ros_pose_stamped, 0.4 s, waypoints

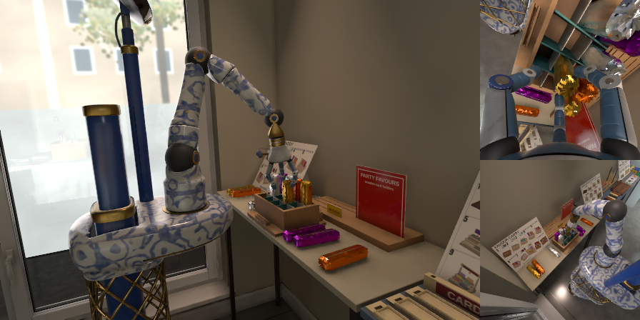R 430 -21 163, 13 0 -99, 99 1 13, 57, tips 0 -41 147, 31 16 148, -30 16 148. Base. Camera -108 -944 449, 36 92 -18, 93 -38 -5
pose: {position: {x: 0.4304, y: -0.0206, z: 0.1629}, orientation: {x: 0.703, y: 0.708, z: 0.046, w: 0.049}}
gripper: {position: 0.0572}
thumb: {thumb_x: 0.0000, thumb_y: -0.0407, thumb_z: 0.1468}
index: {index_x: 0.0312, index_y: 0.0158, index_z: 0.1482}
middle: {middle_x: -0.0302, middle_y: 0.0158, middle_z: 0.1483}
base: {forward: 0.0000, left: 0.0000, turn_left: 0.000}

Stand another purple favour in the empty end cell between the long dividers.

pose: {position: {x: 0.4140, y: -0.0339, z: 0.2129}, orientation: {x: 0.703, y: 0.708, z: 0.046, w: 0.049}}
gripper: {position: 0.0658}
thumb: {thumb_x: 0.0000, thumb_y: -0.0404, thumb_z: 0.1468}
index: {index_x: 0.0346, index_y: 0.0198, index_z: 0.1473}
middle: {middle_x: -0.0346, middle_y: 0.0199, middle_z: 0.1473}
base: {forward: 0.0001, left: 0.0006, turn_left: 0.000}
